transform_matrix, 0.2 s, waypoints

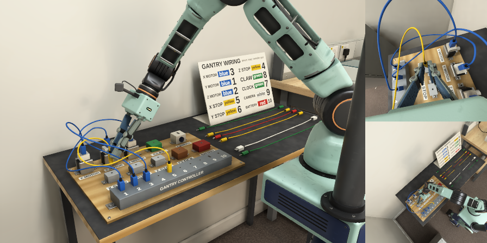R 469 371 100, -3 61 -79, 100 3 -1, 13. Base. Camera -309 676 514, 76 -53 -37, -58 -82 -1
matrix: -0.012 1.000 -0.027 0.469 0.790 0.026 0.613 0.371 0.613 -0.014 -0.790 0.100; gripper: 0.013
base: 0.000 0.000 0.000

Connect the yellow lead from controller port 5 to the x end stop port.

matrix: -0.010 1.000 -0.022 0.469 0.790 0.022 0.613 0.372 0.613 -0.011 -0.790 0.089; gripper: 0.007
